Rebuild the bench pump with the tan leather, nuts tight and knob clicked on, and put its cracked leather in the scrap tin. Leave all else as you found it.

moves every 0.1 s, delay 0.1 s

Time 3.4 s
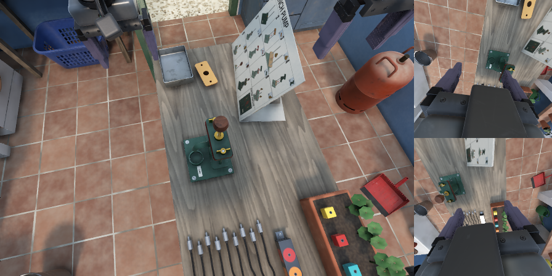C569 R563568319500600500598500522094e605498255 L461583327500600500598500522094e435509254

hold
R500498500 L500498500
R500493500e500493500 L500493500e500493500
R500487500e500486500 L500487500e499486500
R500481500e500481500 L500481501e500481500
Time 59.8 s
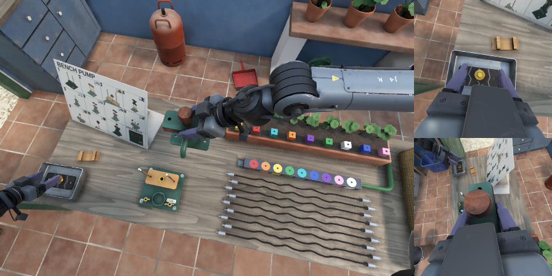C569 R486626309428569513518500598060e610565294 L341702285512578562598500482068e370599195

hold
hold
L499508503500500500466
L499515505
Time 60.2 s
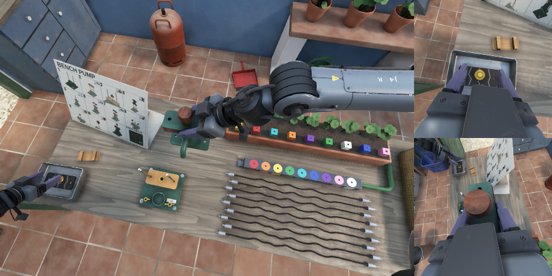C569 R486626309428568513518500598060e610565294 L341704285512578561598500481068e371600196

L501517505
L500515503
L499513501
L500510501
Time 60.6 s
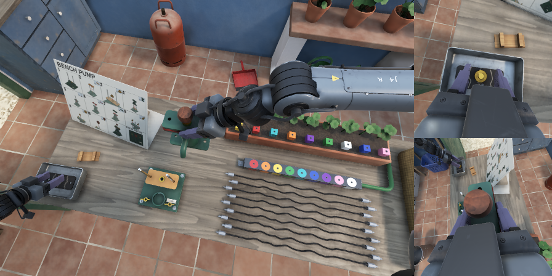C569 R486626309428569513518500598060e610565294 L341711286512578561598500481042e374606201

L500506502
hold
hold
hold
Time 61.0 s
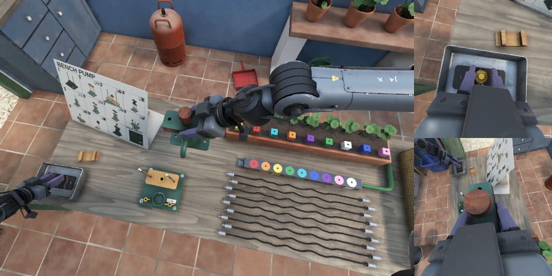C569 R486626309428569513518500598060e610565294 L341712286512578562598500481034e375607202

hold
L500500501500500500466
hold
hold
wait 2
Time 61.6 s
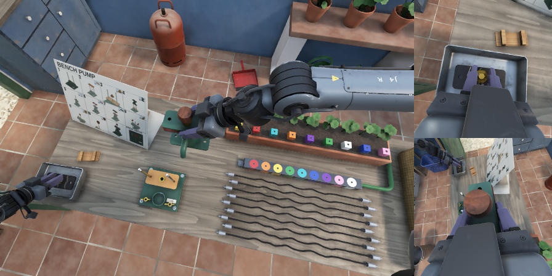C569 R486626309428569513518500598060e610565294 L341712286512578561598500481016e375607202

hold
L499497501
L499485501
L501471501
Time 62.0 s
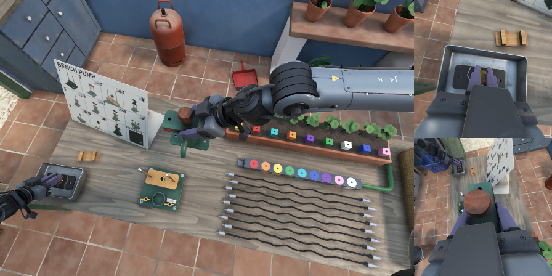C569 R486626309428569513518500598060e610565294 L341711286512578561598500481015e374605200

L510464500
L524466499
L539478499
L549490498
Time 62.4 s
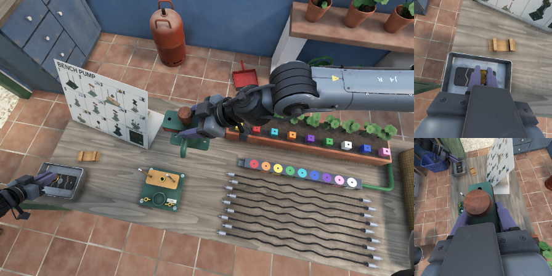C569 R486626309428568513518500598060e610565294 L351697285511578561598500482015e368594189

L554496498e496486490
L554497498501500500500e497489494
L553496497e499495493
L554497496e500499494
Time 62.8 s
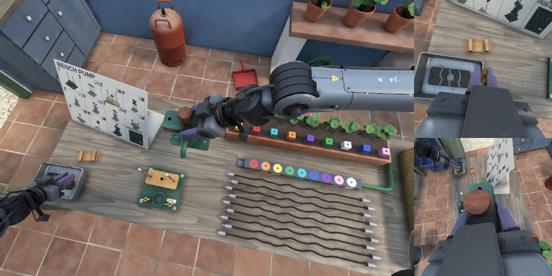C569 R486626309428568513518500598060e610565294 L371696284511578562598501482015e367589185

L554497496
L553496497
L553495496
L553496495
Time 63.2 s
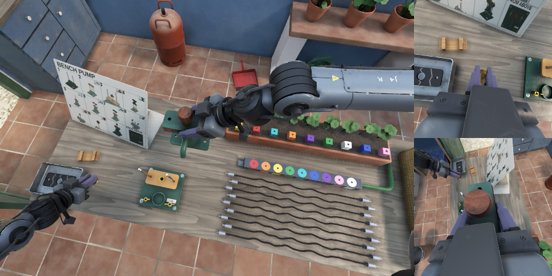C569 R486626309428569513518500598060e610565294 L395694282511578562598500482015e368591184

L553496494
L553495495
L552494494
L552493493
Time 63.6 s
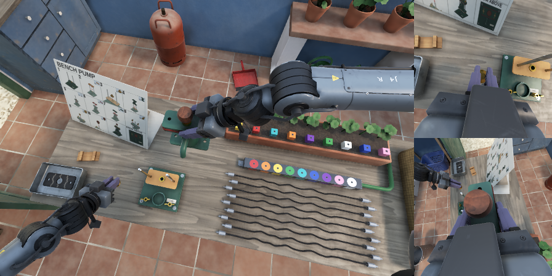C569 R486626309428568513518500598060e610565294 L418692279511578562598500482015e370598185

L552493491
L552493490
L550493491e514526504
L547495494
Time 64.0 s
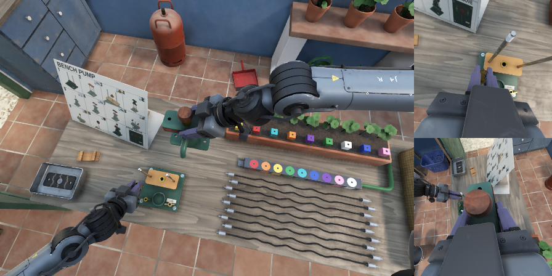C569 R486626309428568513518500598060e610564294 L441689275511578562598500482015e376609186

L535506511
L522517528
L511519532
L506515525
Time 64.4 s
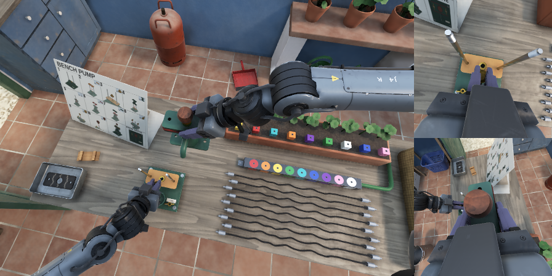C569 R486626309428569513518500598060e610565294 L455693281511578562598500482015e385622192

L502508513
hold
hold
hold
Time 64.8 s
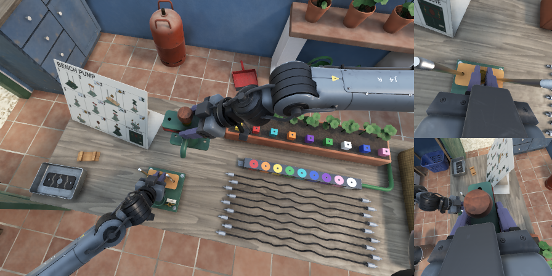C569 R486626309428569513518500598060e610565294 L456696286511578562598500482015e387624194

hold
L499502501
L498504500
L499505500
L499504501
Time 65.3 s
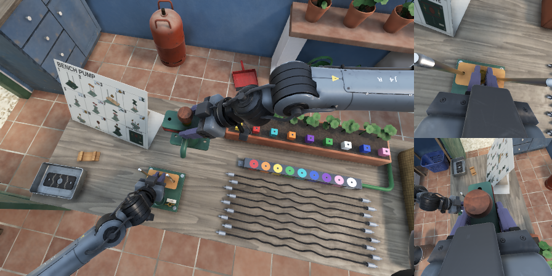C569 R486626309428569513518500598060e610565294 L455698286511578562598500482015e387624194

L500504501
L500505501
hold
hold
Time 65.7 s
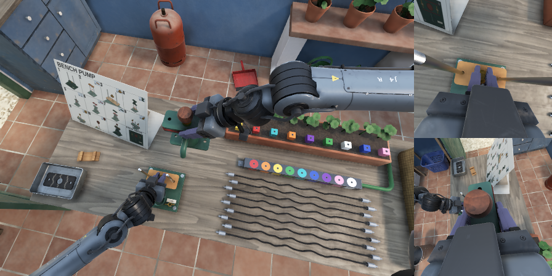C569 R486626309428569513518500598060e610565294 L456700285511578562598500482015e387625194

hold
L499499502500500500519
hold
hold
L500500501
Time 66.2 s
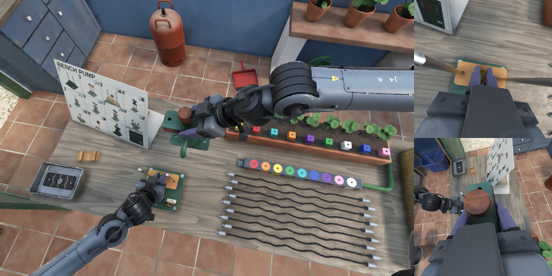C569 R486626309428569513518500598060e610565294 L455700286511578562598500482033e387625194

hold
hold
L498497494
L496492480
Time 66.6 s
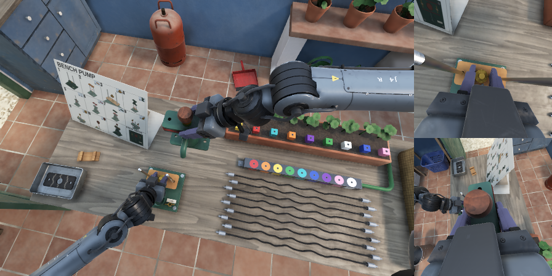C569 R486626309428569513518500598060e610565294 L455699285511578562598500482034e387625193

L492490470499505501500
L488491467498513502500
R493495496 L486495474496520503500
R482496487 L488500483495524504500
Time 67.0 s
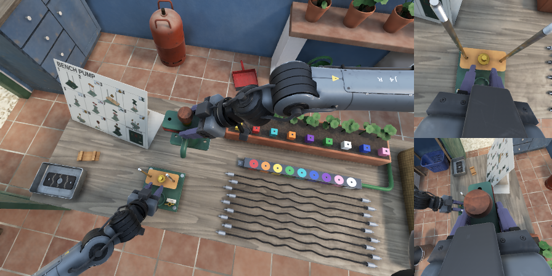C569 R485626308429569513519500598060e609565295 L451696271519580556594502465034e378613187

R470497478 L488503489495525504500e485476510
R463498471 L487505491494526504500
R459498468e452500517 L487504492494526504500e496491508
R459499468e448499515 L488504493495525504500e497492511
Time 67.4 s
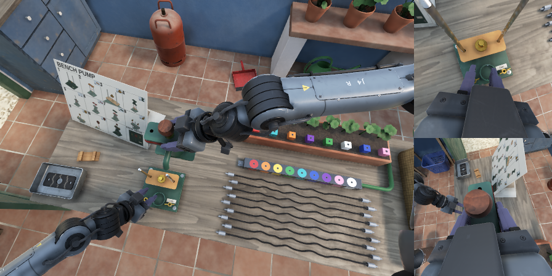C569 R468627294428569514519500598060e592566302 L446698266534586537570503429034e373605191

R462502470e449502511 L490506493495525505500e497493517
R464507472 L489506497496526506500
R473513480 L491506497496526506500
R488519490 L491506498496525506500
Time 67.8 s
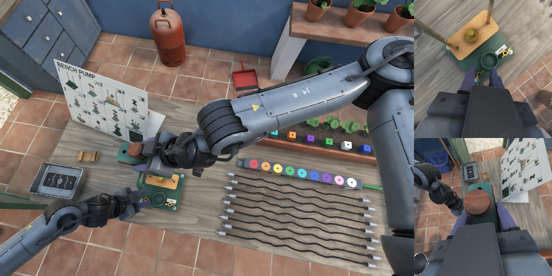C569 R454632284428568513518500598060e573569305 L442700264537591520542503409034e373604198

R499516499500500500500 L492507499497525506500
R503506502 L494507500498525507500
L493507501498525507500
R501495501 L492507503498525507500
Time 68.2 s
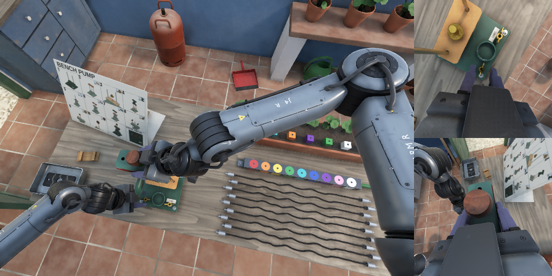C569 R454638283429569513518500598060e572573305 L438704263533595503504502400034e375607207

L494505503499519506500
hold
L499501500
R500495500 L499500500500500500500
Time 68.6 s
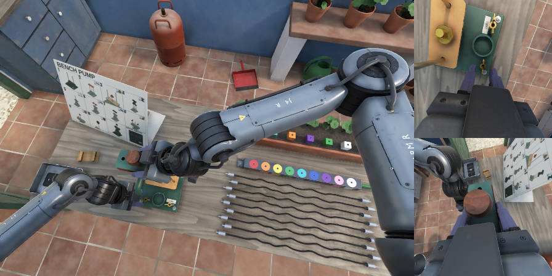C569 R454638283429569513518500598060e572573305 L437705263528596497487500401034e377608212

hold
hold
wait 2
R500497501
R500499500e501496500
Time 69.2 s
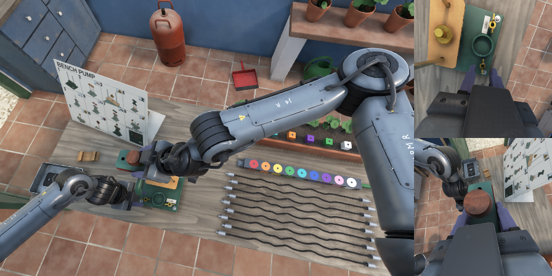C569 R454638283429569513518500598060e571573305 L437705263528596497487500401034e377608212

R501501500e499500500 Le500499499
R501500500
R501500501
R501499501
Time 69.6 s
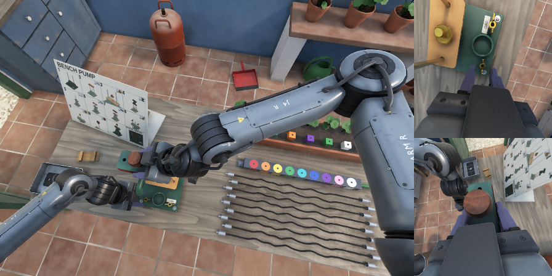C569 R454640283429569513518500598060e571574305 L437705263528596497487500401034e377608212

R501500501
R500500500
R500500500
R500500500
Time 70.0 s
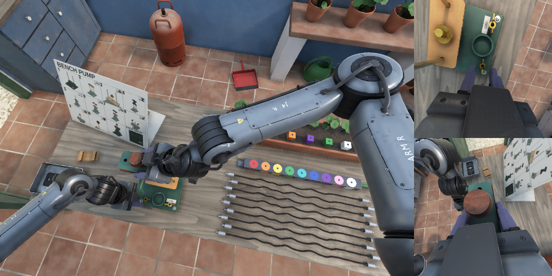C569 R454642283429569513518500598060e571576304 L437705263528596497487500401034e377608212

R501500501
R501499501
hold
R500496500
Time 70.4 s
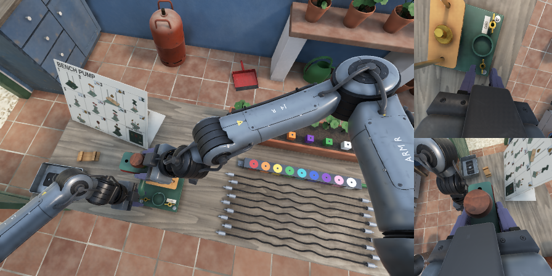C569 R454644283429569513518500598060e572577304 L437705263528596497487500401034e377608212

hold
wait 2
R500510501
R500525501e501516497
R501534500e499521495
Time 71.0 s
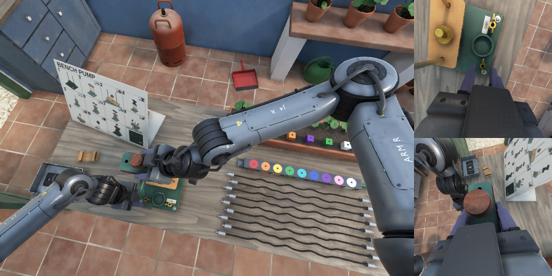C569 R453648283429569513518500598060e571581304 L437705263528596497487500401034e377608212

R501530500e500520495
R502523500e501517495
R501514500499500501500e499511496
R501504501e499503498
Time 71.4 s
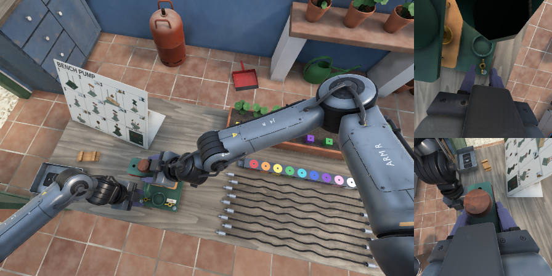C569 R454662283429569513519500598060e571589302 L437705263528596497487500401034e377608212

hold
hold
hold
hold
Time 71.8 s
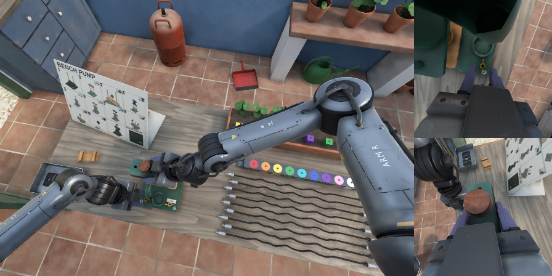C569 R454663283429569513519501598060e571589302 L437705263528596497487500401034e377608212

R501497500500500502500
R501499500501500502500
R501501500
R500500501
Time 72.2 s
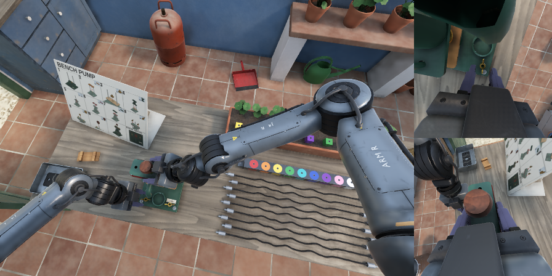C569 R454665283428568514519500598060e571590301 L437705263528596497487500401034e377608212

R500500501
R501502500
R501502500
R500501500
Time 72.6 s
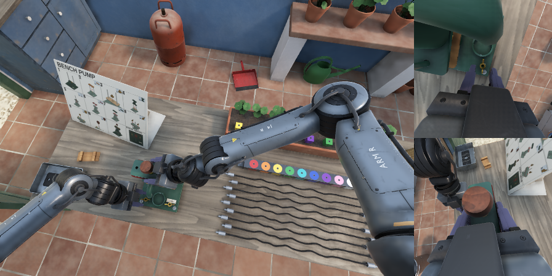C569 R454667283428568514519500598060e571592301 L437705263528596497487500401034e377608212

R500501501
R500502501
R501501501
R500501500
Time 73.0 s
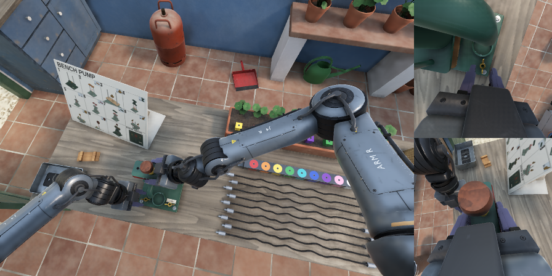C569 R454669283428568514518500598060e571593300 L437705263528596497487500401034e377608212

R500501500
R500502500
R501502500
R501502501
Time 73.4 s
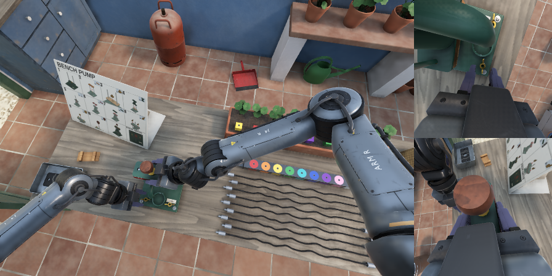C569 R454672283428568514518500598060e571595300 L437705263528596497487500401034e377608212

R500501501
R500500501e498499500
R500501500
R500501500
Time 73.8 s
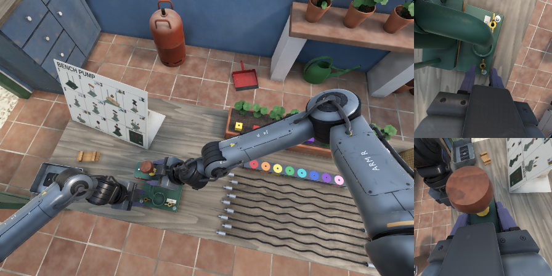C569 R454675283428568514519500598060e570596300 L437705263528596497487500401034e377608212

R501501501
R501501501
R500501501
R501496500
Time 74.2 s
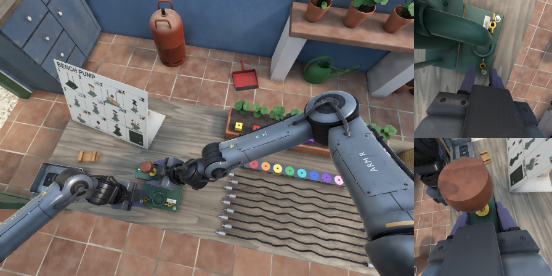C569 R454676283428568513519500598060e570597299 L437705263528596497487500401034e377608212

hold
hold
hold
hold
hold
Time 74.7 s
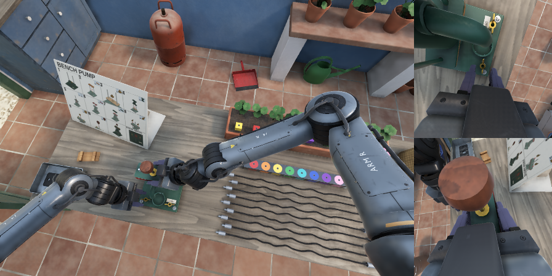C569 R454676283428568514518500598060e570597299 L437705263528596497487500401034e377608212

R500496501500500501514
R499500501500500500500
hold
hold
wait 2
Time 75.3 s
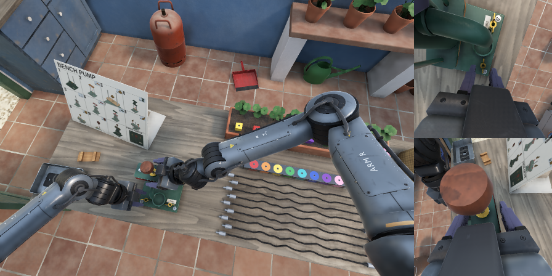C569 R453675284428568514519500598074e570597299 L437705263528596497487500401034e377608212

hold
R510500498
R524499495
R539499492e534494499
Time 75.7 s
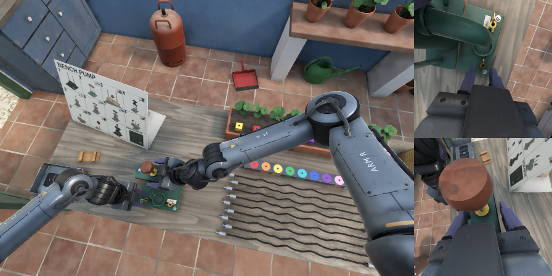C569 R456675283428568514519500598074e575597299 L437705263528596497487500401034e377608212

R548499491e543493496
R547502487500500498500e540494494
R542508480499500495500e528497494
R526518473498500490500e504503498
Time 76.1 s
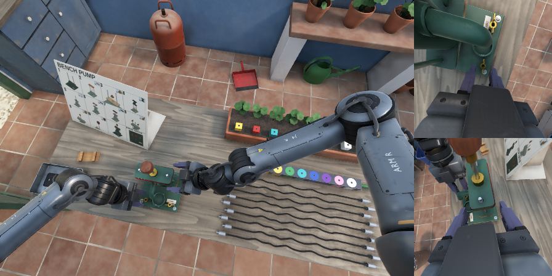C569 R476676278429570514519500598074e591594297 L437705263528596497487500401034e377608212

R508528467497500485500e473511503
R492534467496499483500e450515504
R483536472497498482500e438519500
R477536481497498482500e433519494
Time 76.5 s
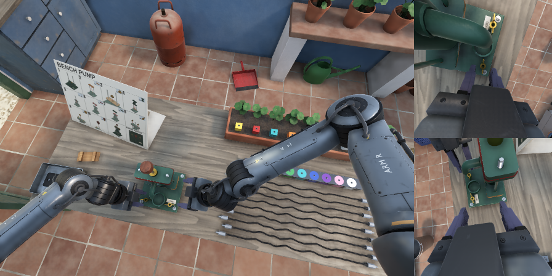C569 R479689264446584509518500598074e573601297 L437705263528596497487500401034e377608212

R471537487497497482500e430519487
R472532492497497484500e438515484
R477525494498498488500
R487515497499499492500
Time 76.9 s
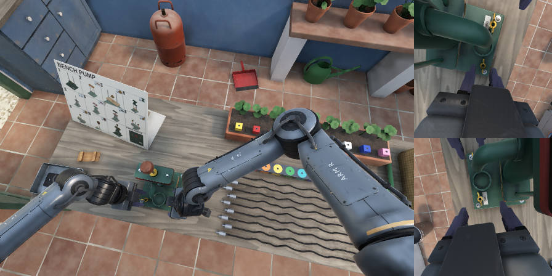C569 R467704259468595504514500599074e547607291 L437705263527596497487500401034e377608212

hold
hold
hold
hold
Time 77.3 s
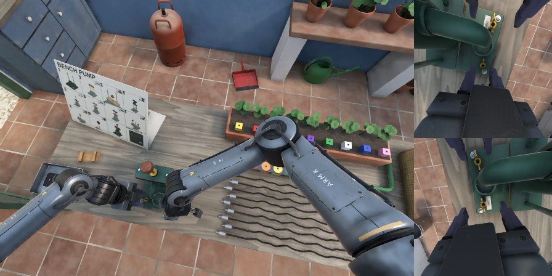C569 R465706258472596504513500599074e544608290 L437705263528596497487500401034e377608212

hold
R501500499
hold
hold
hold
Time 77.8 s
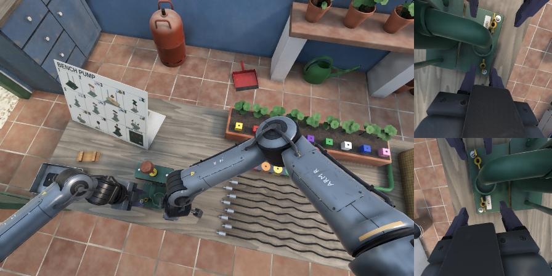C569 R465706258472596504513500599074e544608290 L437705263528596497487500401034e377608212

R497510501500499500460 L502511500
R495520501 L505521499
R497522500 L505524499
R499518499 L502520500
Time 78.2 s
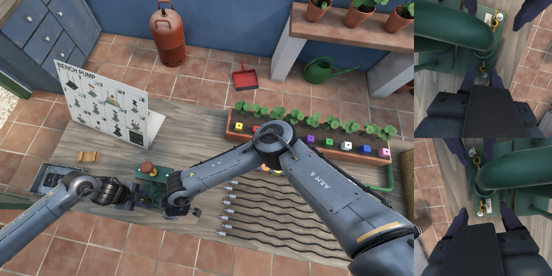C569 R464714258472596503512500599067e543611287 L438713263528596497487500401034e380612213

R499511500 L500511500
R500504500 L500503500
hold
hold
